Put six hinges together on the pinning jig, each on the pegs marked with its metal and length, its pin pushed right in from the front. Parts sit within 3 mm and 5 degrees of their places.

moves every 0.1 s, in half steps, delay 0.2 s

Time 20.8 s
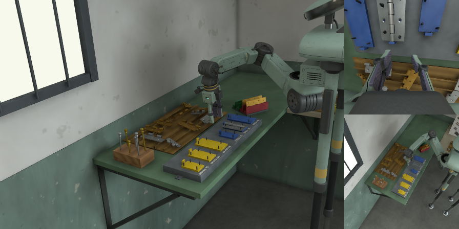C522 R531671651511598514445518418050e596615695

R375504550501498502500
R375504550501498502500
R375506550
R375506550501498502500
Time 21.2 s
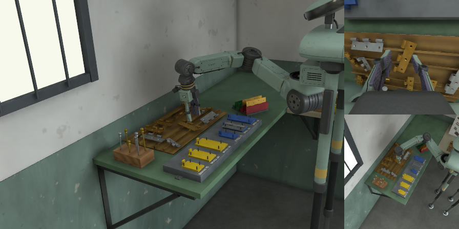C522 R509672660511598514446518418050e584617690

R380508547501496502500
R403514541
R430520531
R464518520
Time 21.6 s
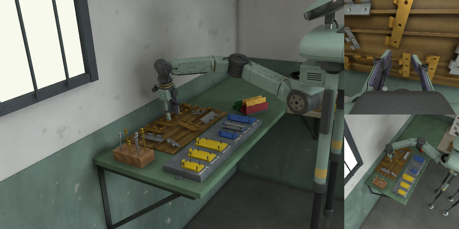C522 R485673671511598514447517417050e567621677

R485514509
hold
hold
hold
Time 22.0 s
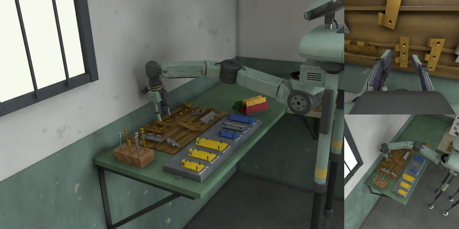C522 R475676675510598514448517417050e559625670

hold
hold
R499512502
R501524504499500502500
R503534505
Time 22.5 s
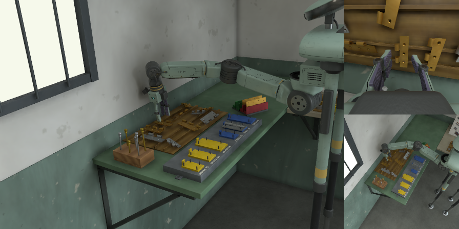C522 R475676675509598515448517417050e559625670

R505534505499500502500
R503526503
R501516504
R499508502
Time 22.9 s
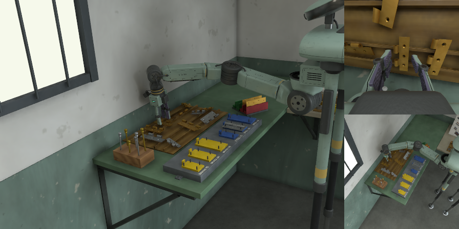C522 R475682676508599514448517416050e560627673

R500506500
hold
hold
R500500500500500500482
